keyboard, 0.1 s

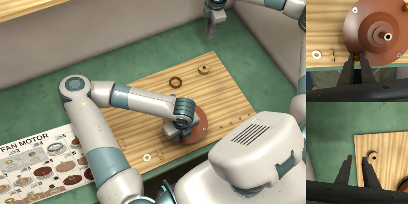R 228 951 823, 0 100 0, 20 0 -98, 27. L 75 1041 368, 0 100 0, 87 0 49, 16. Base. Camera 1128, -2 89 45, 100 3 0

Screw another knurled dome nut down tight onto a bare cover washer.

L> e12 x16
